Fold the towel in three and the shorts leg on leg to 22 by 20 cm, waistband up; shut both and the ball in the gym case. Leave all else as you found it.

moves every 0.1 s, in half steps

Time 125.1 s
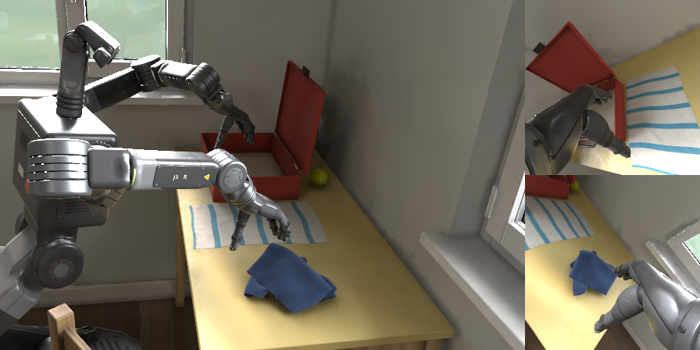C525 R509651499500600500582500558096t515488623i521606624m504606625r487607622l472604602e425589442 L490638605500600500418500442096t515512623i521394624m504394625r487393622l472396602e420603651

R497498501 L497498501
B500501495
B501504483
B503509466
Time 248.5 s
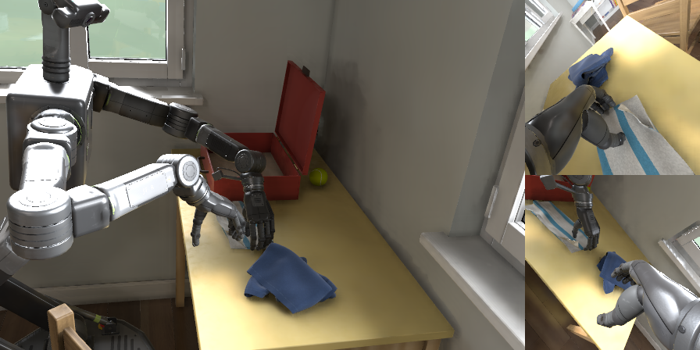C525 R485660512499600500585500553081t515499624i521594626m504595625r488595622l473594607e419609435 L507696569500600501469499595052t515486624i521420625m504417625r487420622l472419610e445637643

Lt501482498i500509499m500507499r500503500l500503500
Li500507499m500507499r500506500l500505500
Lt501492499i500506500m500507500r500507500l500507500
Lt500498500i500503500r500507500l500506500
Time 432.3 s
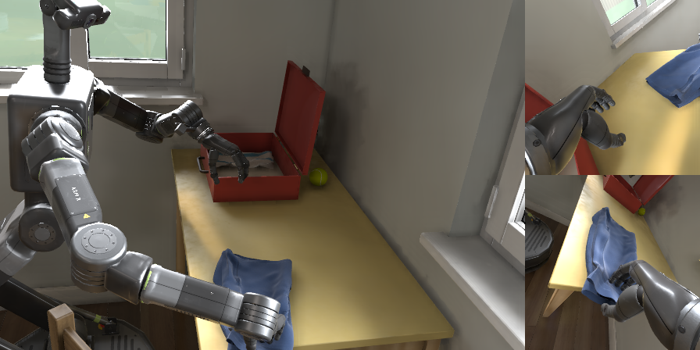C525 R511696462501600507519493598047t515518624i521579625m504579625r487577622l472579609e437633447 L488662594521595478406526522059t515490624i521416626m504416625r487416622l472413609e417656672

R497498495500504500500t500492500i500511500m500508500r500508500l500509500
R497498495500504500500t500496500i500506500m500504500r500503500l500503500
R495498496500504500500t500493500i500509500m500508500r500507500l501503500
R495498496500504500500t500497500i500504500m500505500r500503500l500502500
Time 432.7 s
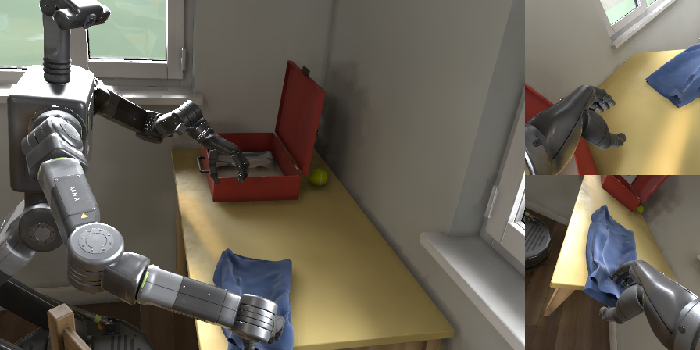C525 R511696461501600508521492597062t515511624i521588625m504587625r487584622l472585609e436633446 L488662594521595478406526522059t515490624i521416626m504416625r487416622l472413609e417656672

R496498494500504500500t500494500i499507500m500508500r500506500l501504500
R497498495500504500500
R497500497503502499500i500504500
R498502499509500499500t500498500i500501500l500501500
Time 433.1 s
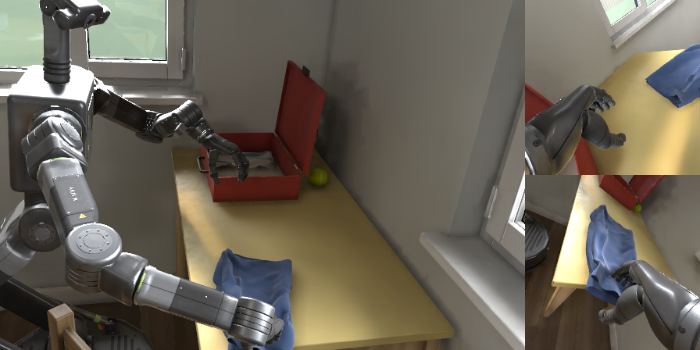C525 R511696460502600509523491597072t515506624i520594625m504593625r487588622l473588609e435633445 L488662594521595478406526522059t515490624i521416626m504416625r487416622l472413609e417656672

R498504499516500497500i501496501m501500500l500502500
R498506499521500494500i501495501m500499501l499502499
R496508499523500495500m500498501
R496508501525500495500i500498500m500497500
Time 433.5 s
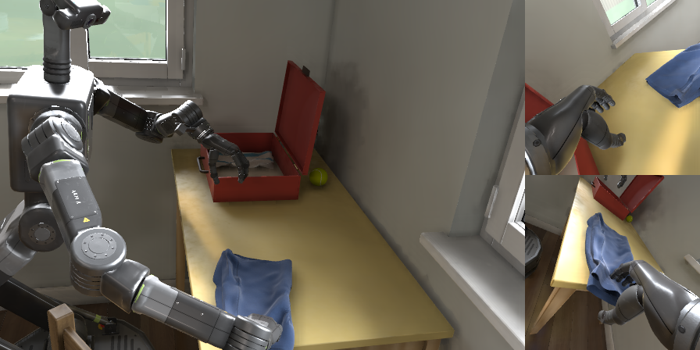C525 R511698460505597524523476594070t515505625i521589626m504591625r487588622l473587610e436636448 L488662594521595478406526522059t515490624i521416626m504416625r487416622l472413609e417656672

R498508499525500495500m500497500
R498508499523500495500i500499500m500497500
R497506501516500495500i500499500
R497502501511500497500t500502500i500497500m500497500r500498500l500501499
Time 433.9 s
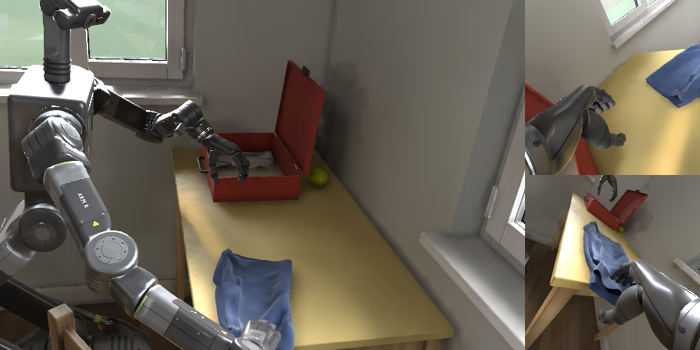C525 R511699460509592537522462590069t515505625i521588625m504589625r487588622l473587610e441640453 L488662594521595478406526522059t515490624i521416626m504416625r487416622l472413609e417656672

R499498504t500503500i500498500m500499500r500495500l500499499
Rt501511500i500495500m500497500l499499499
R498496506t500503500m500496500l499501499
R498496506t500504500m500498500r500496500l499500498
